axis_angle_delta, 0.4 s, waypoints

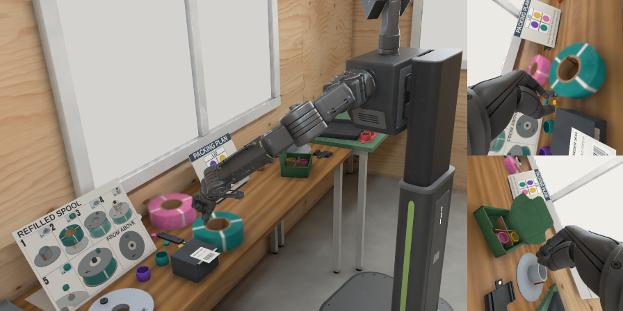R 448 -231 180, 42 1 -91, 60 75 28, 0, tips 12 34 104, 20 41 105, 5 41 105, -9 34 51, -18 34 46. L 324 606 141, 15 21 -97, -84 54 -1, 7, tips 12 -25 105, 13 -53 105, 6 -36 62, -9 -34 56, -18 -33 50. Base. Camera -648 1423 871, 66 -65 -38, -72 -69 -7

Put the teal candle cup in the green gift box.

right position: 0.0 0.0 0.0; rotation: -0.69 0.21 0.69 0.2; thumb: 0.1 0.4 -0.1; index: -0.1 -0.2 -0.1; middle: -0.1 -0.3 -0.1; ring: 0.0 0.0 0.0; little: 0.0 0.0 0.0
left position: -0.6 3.5 0.0; rotation: 0.16 0.19 0.97 2.8; thumb: 0.0 0.0 -0.1; index: 0.0 0.0 0.0; middle: 0.0 0.0 -0.1; ring: 0.0 0.0 0.0; little: 0.0 0.0 0.0
base: 0.0 0.0 0.0
